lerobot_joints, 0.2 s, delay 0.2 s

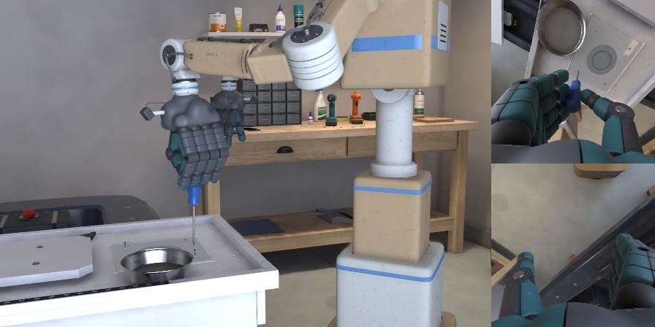R joints 51 12 46 14 -95 -84, 661 -242 187, 0 0 -100, 0 100 0, 156, tips 0 -96 181, 43 93 184, 14 93 184, -14 93 184, -43 93 184. L joints -4 56 107 57 -100 173, 343 495 200, -8 0 -100, 94 -34 -7, 19, tips 0 27 179, 43 -19 184, 14 -18 184, -14 -19 184, -43 -18 184. Torso joints 687. Camera -326 1503 415, 46 -87 -16, -88 -47 -2
{"right_j1.pos": 50.5, "right_j2.pos": 11.9, "right_j3.pos": 46.2, "right_j4.pos": 13.8, "right_j5.pos": -95.2, "right_j6.pos": -84.5, "right_grip.pos": 100, "right_thumb_x.pos": 0.0, "right_thumb_y.pos": -95.8, "right_thumb_z.pos": 180.6, "right_index_x.pos": 42.7, "right_index_y.pos": 92.9, "right_index_z.pos": 183.7, "right_middle_x.pos": 14.2, "right_middle_y.pos": 92.9, "right_middle_z.pos": 183.7, "right_ring_x.pos": -14.2, "right_ring_y.pos": 92.9, "right_ring_z.pos": 183.7, "right_little_x.pos": -42.7, "right_little_y.pos": 92.9, "right_little_z.pos": 183.7, "left_j1.pos": -3.7, "left_j2.pos": 56.5, "left_j3.pos": 106.6, "left_j4.pos": 57.3, "left_j5.pos": -99.7, "left_j6.pos": 173.0, "left_grip.pos": 12, "left_thumb_x.pos": 0.0, "left_thumb_y.pos": 26.7, "left_thumb_z.pos": 178.7, "left_index_x.pos": 42.7, "left_index_y.pos": -18.5, "left_index_z.pos": 183.5, "left_middle_x.pos": 14.2, "left_middle_y.pos": -18.5, "left_middle_z.pos": 183.5, "left_ring_x.pos": -14.2, "left_ring_y.pos": -18.6, "left_ring_z.pos": 183.6, "left_little_x.pos": -42.7, "left_little_y.pos": -18.5, "left_little_z.pos": 183.5, "t1.pos": 686.6}

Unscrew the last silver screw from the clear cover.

{"right_j1.pos": 50.6, "right_j2.pos": 11.8, "right_j3.pos": 45.6, "right_j4.pos": 13.7, "right_j5.pos": -94.7, "right_j6.pos": -84.5, "right_grip.pos": 100, "right_thumb_x.pos": 0.0, "right_thumb_y.pos": -95.8, "right_thumb_z.pos": 180.6, "right_index_x.pos": 42.7, "right_index_y.pos": 92.8, "right_index_z.pos": 183.7, "right_middle_x.pos": 14.2, "right_middle_y.pos": 92.8, "right_middle_z.pos": 183.7, "right_ring_x.pos": -14.2, "right_ring_y.pos": 92.8, "right_ring_z.pos": 183.7, "right_little_x.pos": -42.7, "right_little_y.pos": 92.8, "right_little_z.pos": 183.7, "left_j1.pos": -3.8, "left_j2.pos": 56.2, "left_j3.pos": 106.5, "left_j4.pos": 56.9, "left_j5.pos": -99.5, "left_j6.pos": 172.7, "left_grip.pos": 3, "left_thumb_x.pos": 0.0, "left_thumb_y.pos": 5.6, "left_thumb_z.pos": 171.2, "left_index_x.pos": 42.7, "left_index_y.pos": -8.5, "left_index_z.pos": 180.0, "left_middle_x.pos": 14.2, "left_middle_y.pos": -8.7, "left_middle_z.pos": 180.1, "left_ring_x.pos": -14.2, "left_ring_y.pos": -8.8, "left_ring_z.pos": 180.2, "left_little_x.pos": -42.7, "left_little_y.pos": -8.9, "left_little_z.pos": 180.2, "t1.pos": 698.5}
